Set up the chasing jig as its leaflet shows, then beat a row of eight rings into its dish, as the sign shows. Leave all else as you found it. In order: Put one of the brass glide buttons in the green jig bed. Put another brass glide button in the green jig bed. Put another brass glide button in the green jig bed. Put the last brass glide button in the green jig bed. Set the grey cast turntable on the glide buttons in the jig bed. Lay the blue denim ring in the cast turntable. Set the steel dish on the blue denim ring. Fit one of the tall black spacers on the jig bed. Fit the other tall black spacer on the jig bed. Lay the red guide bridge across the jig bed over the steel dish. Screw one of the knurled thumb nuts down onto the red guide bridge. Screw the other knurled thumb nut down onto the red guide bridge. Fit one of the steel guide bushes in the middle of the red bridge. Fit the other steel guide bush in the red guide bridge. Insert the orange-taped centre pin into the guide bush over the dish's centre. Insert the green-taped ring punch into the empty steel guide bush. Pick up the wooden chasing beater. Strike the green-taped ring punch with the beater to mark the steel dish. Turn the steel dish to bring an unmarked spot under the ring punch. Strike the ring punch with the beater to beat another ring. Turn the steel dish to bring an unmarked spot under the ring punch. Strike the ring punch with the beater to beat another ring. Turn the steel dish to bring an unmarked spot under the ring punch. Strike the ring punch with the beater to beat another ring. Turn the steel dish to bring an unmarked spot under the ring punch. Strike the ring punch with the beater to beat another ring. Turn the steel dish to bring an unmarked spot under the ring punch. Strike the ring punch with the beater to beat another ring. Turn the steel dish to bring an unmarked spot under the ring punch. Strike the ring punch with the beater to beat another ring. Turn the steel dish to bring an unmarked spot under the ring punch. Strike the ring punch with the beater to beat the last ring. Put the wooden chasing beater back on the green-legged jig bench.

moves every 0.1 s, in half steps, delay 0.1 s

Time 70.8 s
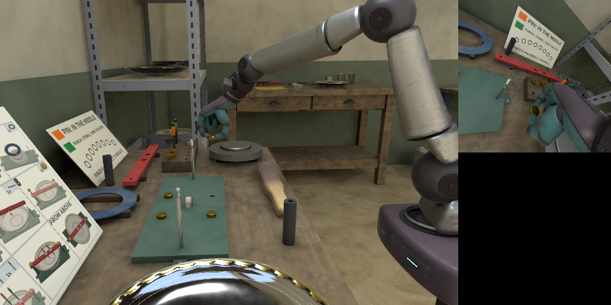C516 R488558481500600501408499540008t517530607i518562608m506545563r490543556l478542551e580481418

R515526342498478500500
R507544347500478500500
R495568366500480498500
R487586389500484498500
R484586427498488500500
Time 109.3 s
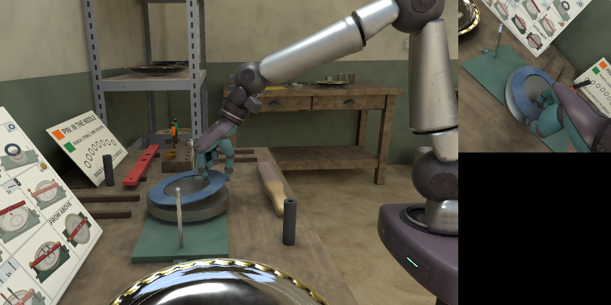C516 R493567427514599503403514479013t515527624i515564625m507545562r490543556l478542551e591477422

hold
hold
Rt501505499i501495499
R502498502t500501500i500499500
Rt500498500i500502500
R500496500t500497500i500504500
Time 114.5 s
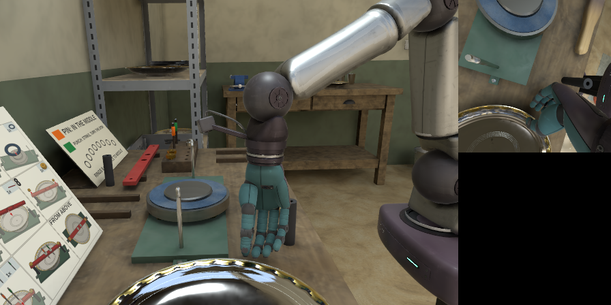C516 R507572363480573435521568570022t515529624i521565625m504565625r488566621l473568610e588477406

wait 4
R502498504
hold
hold
hold
R502500500
R499508486500502500500
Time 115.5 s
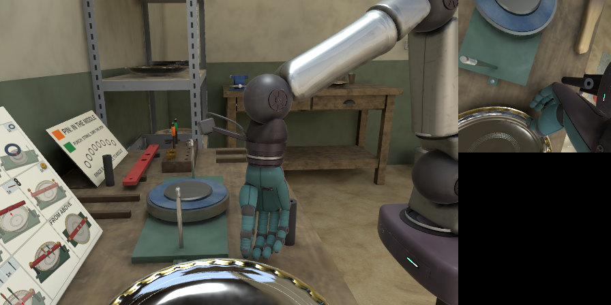C516 R507573363479573435522568570022t515529624i521565625m504565625r488566621l473568610e588477406

R495516470e476508496
R490522457
R486524453
R486522453
R486518455
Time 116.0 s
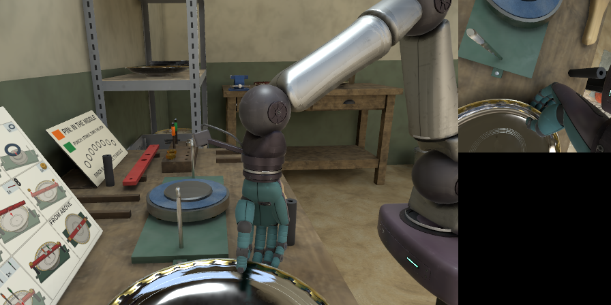C516 R505577356479573435523568570022t515529624i521565625m504565625r488566621l473568610e583479405

R489514463
R492508473
R497504484
hold
hold
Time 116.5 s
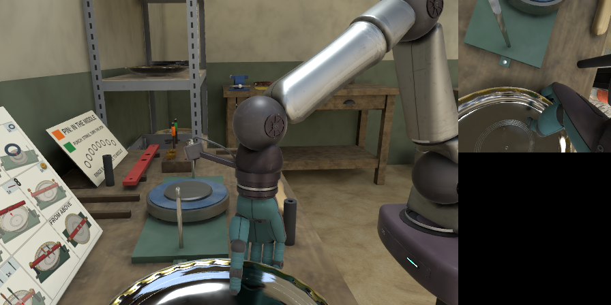C516 R503579349479573435523568570022t515529624i521565625m504565625r488566621l473568610e578481401

hold
Rt500505500i500495500m500495500r500495500l500495500
R502496502
Rt500505500i500495500m500500499r500495500l500494500
Rt500505500i500494500r500495500l500494500
Rt500504500i500494500m500502500r500495500l500496500
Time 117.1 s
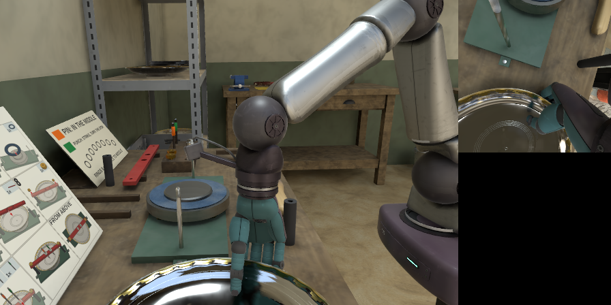C516 R503579349479573435523568570013t515534624i521560626m504563625r488561622l472563610e578481401

Rt500504500i500496500r500495500l500500499
Rt500505500i500500499m500501501r500495500
R500498502498500500500m500501500r500499500l500502500
R500496504490500503500t500505500
R502496506480500506500t500506498i500495499m500497499r500497499
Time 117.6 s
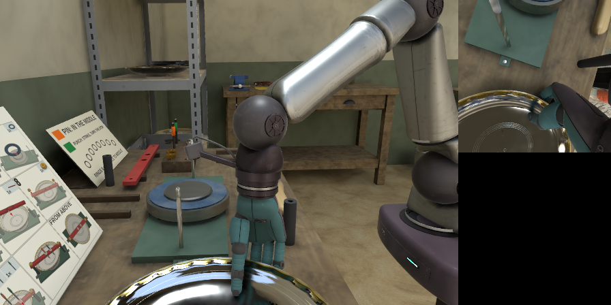C516 R502579349479573435522569569006t515540625i521558625m504565625r487557622l472562609e578481401

R505492510467500511500t502517493i499488497m500493498r500496498l501499500
R507490511455500514500t503526486i499483494m500491497r501494498l501498499
R505486514445500517500t504527485i499483493m500493497r501494498
R505480514441500519500t503527486i499481492m500495498
R503474514440500521500t503526486
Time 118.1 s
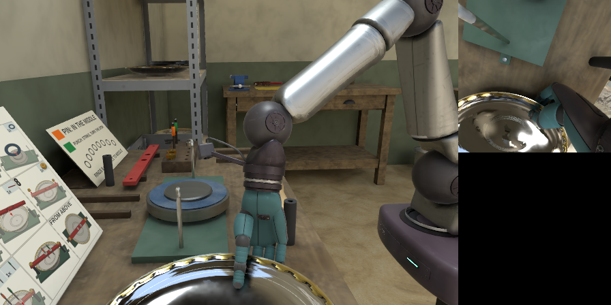C516 R503577349474549417516587546000t516545623i522556626m504558623r488555622l473560608e582479408

R503462514444502521500
R503430512457506516500t502529484m500498499
R503390510473510510500t502528485i491483492r501494497
R503364514487512507500
R502358528492516503500i490482491
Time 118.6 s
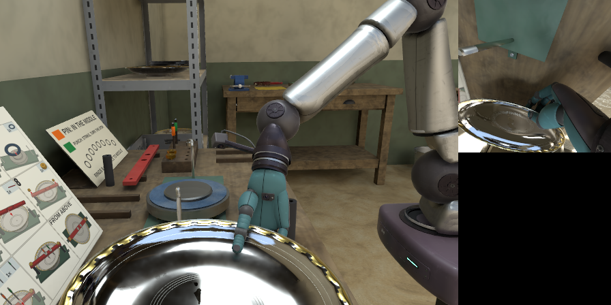C516 R503562351466518408506598517000t517543624i529553625m504558623r488556622l473560608e589477417

R497378564496518502500
R494406601496520500500i491480490r500495498
R491442633496518502500
R490470647496516502500
R491488651496514502500
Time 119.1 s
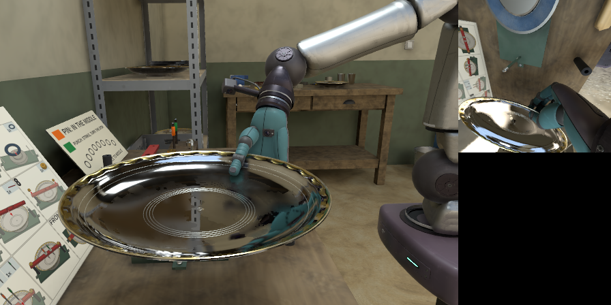C516 R502541369454517413508599515000t514544623i523555626m504558623r487556622l473560608e608474413

R489496653498516500500t506527486i497480491
R489498653498516500500
R489498653498516500500
R491498653498516502500
R491498653498516502500
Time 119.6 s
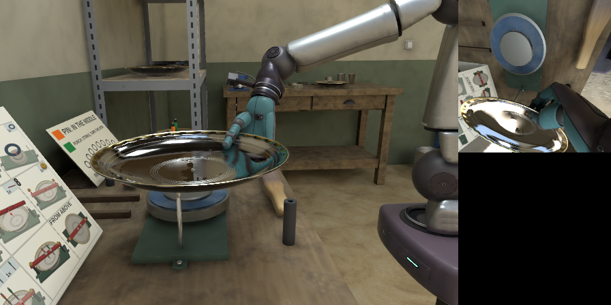C516 R499540402445517419510599514000t514544623i522556626m504558623r487556622l473560608e607474414

R491498653496516502500
R491502651496516502500e462508549
R490516645498516502500t507527486i498479490
R493538635498514502500
R496572597498510502500
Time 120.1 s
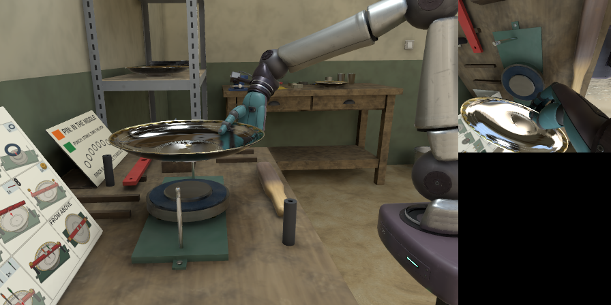C516 R496542435435517426511599513000t514544623i521556626m504558623r487556621l473560608e599475422

R499598558
R500596524
R501576506
R502542500
hold
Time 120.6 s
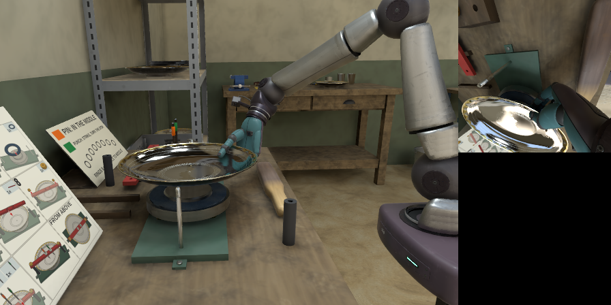C516 R495560446433516428511599512000t514544623i520556626m504558623r487555621l473560608e591479432

R502502500
hold
R502498500t508527487m501497500
R502498500496500502500
hold
hold
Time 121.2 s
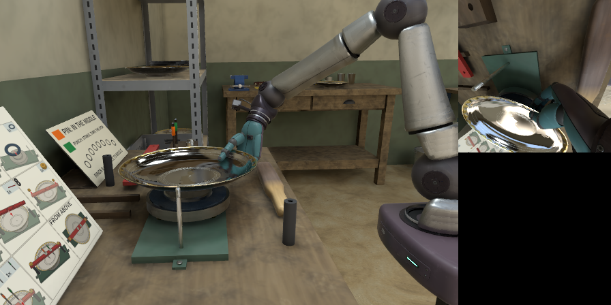C516 R495561446433516428511599512000t514544623i520556626m505558624r487555621l473560608e590479433

hold
hold
Rt509526486i499478489r501496499
R502496498
hold
Ri497477488
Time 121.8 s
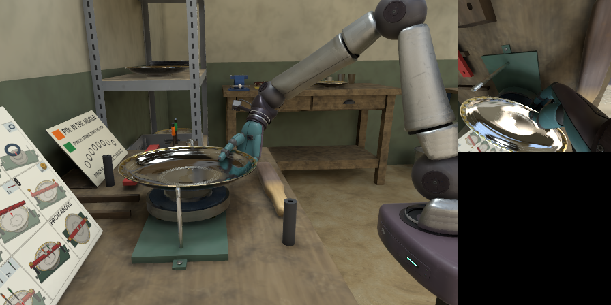C516 R495562446433516428511599512000t515544623i523556626m505558624r488556622l473560608e590480433

hold
hold
R498498502
R494500502500500500500
R496510502
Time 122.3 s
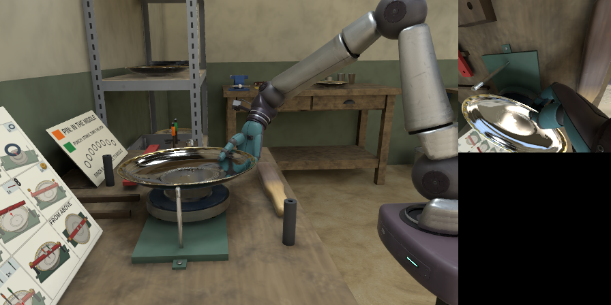C516 R495561446433516428511599512000t515544623i520556625m505558624r488555622l473560608e590479433

R498520502
R502530500
R502532500
R502528500
R502522500
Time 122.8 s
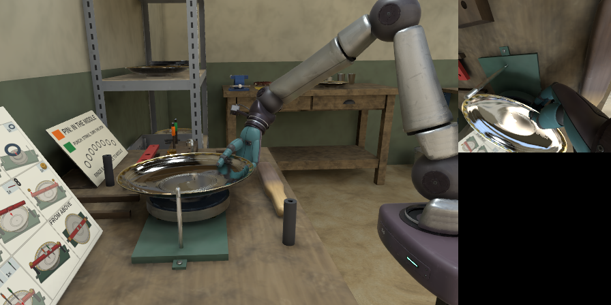C516 R494566446433517428512599513000t515544623i520556625m505558624r488555622l473560608e588481435

hold
hold
hold
R502502500502500500500t506520491i499483493r500498499
R502502500504500498500t502507498i500494498m500499500r500499500
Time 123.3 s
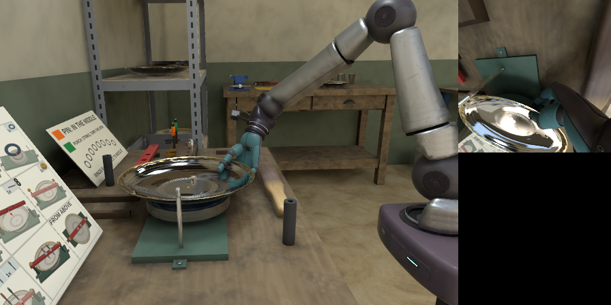C516 R494569446433517428511599512000t515544623i520555625m505557624r488555622l473560608e587481436

R502496498511500489500t500499500i501501500m500501500r500501500l500501500
R502490498518500480500t500498500i501504500m500504500r500504500l500504500
R504482500530500471500t500496499i500506500m500506500r500506500l500506500
R506478503537500465500t500486499i500512500m500510501r500511500l500509501
R513472511541500462500t500486500i501509500m500506501l500506501
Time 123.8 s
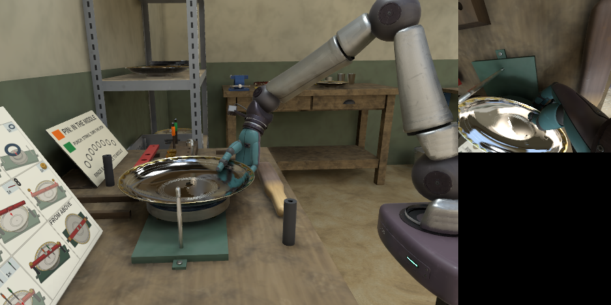C516 R494569446435531430521595523005t515540624i520559625m505561624r488559622l473564608e587480432

R520468520541500462500t500490501m499503501r500506500
R531462534537500467500m499501501
R538456541534500469500
R540448541530500473500
R533440533528500476500
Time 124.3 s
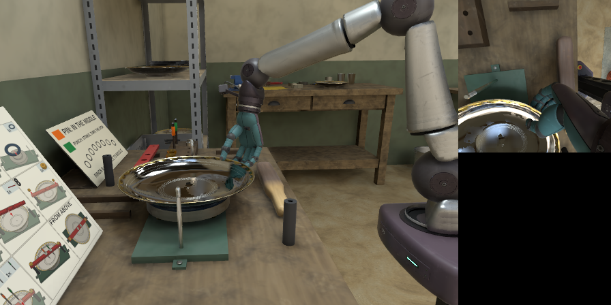C516 R499563451448565444544576548026t515526624i521567625m504567625r488568622l473570609e588478424

R520430520528500476500
R509424507528500474500
R500430500528500474500
R498440494524502478500
R498462496515502487500
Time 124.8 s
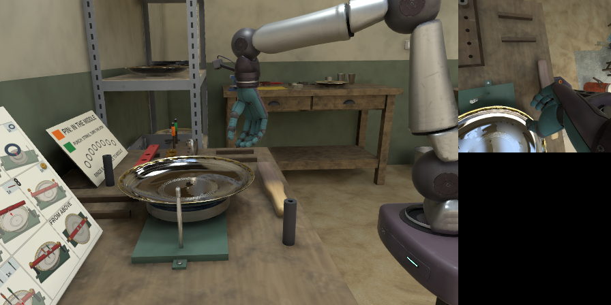C516 R504550456463584460556555562026t515526624i521567625m504567625r488568622l473570609e589477421

hold
R502494500502500498500
hold
hold
hold
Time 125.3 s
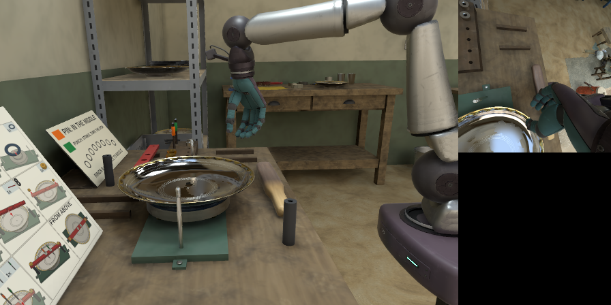C516 R504545456468588466560547565026t515526624i521567625m504567625r488568622l473570609e587478420

hold
Ri500500501
Rt500496501i501506502m500502501r500499499
Rt500485502i501518503m501512502r501488493l501495498
Rt500473501i502526501m501526502r501477476l504479488
Rt500469498i502530497m502531500r502475457l506470470
Rt500476496m502526497r500486455l504479459
Rm501514497r501497473l501491467
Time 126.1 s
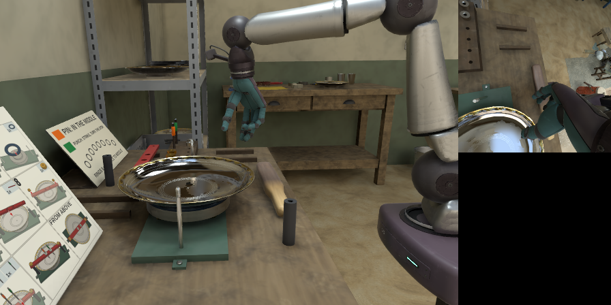C516 R504545456468588466560547565078t515501626i523595627m505592628r488543595l478547595e587478420

Rr501500492l500499482
Rm500502500r501500498
Rr501500498l500501497
R502492500r500500498l501500498e502492504
R502476500r500501498l501501499e502478504
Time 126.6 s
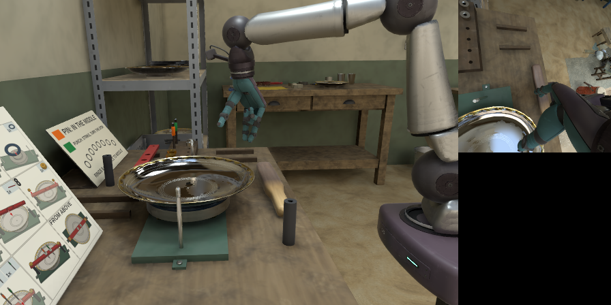C516 R504545456468588466560547565096t515488623i523605624m506607625r490540568l478539561e587478420

R502458502e502462504
R502442502e502452500
R502436502e500448500
R502438500e500448500
R502446500e500448500
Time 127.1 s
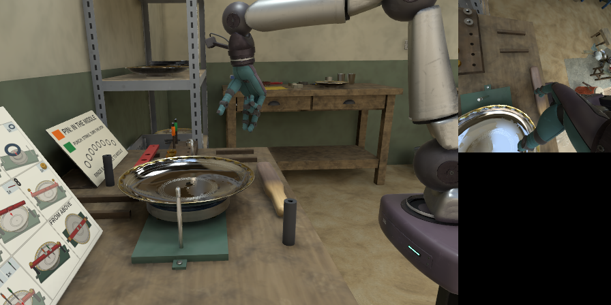C516 R504536456468588466560547565096t515488623i523605624m506607625r490540566l479539560e587470420

R502448500e500448500
R502450500e500448500
R502460502e500448500
R502476502e500464500
hold
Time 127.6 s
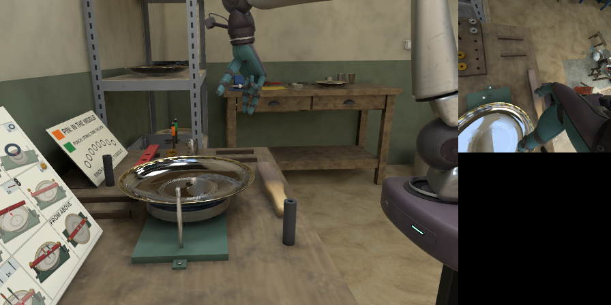C516 R504525456468588466560547565096t515488623i523605624m506607625r490540566l479539560e587459420

hold
hold
hold
B500493500
B501480500
B502465501
